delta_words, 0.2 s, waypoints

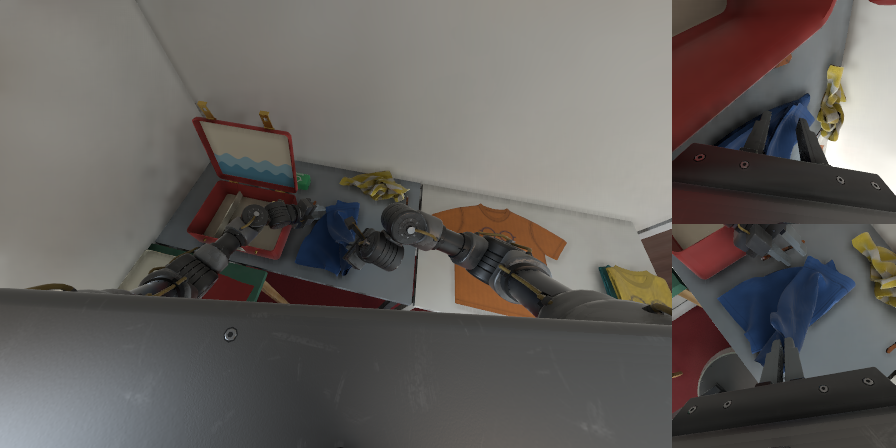R 48 653 280, -27 87 42, 63 -18 76, 5. L -67 757 471, 59 66 46, 53 -75 40, 36. Base. Head 3 61. Camera 803, 0 87 48, 100 0 0

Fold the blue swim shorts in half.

R away 1 tipaway 0 open 2 L right 23 down 5 away 6 tipaway 1 tipright 1 B500500500
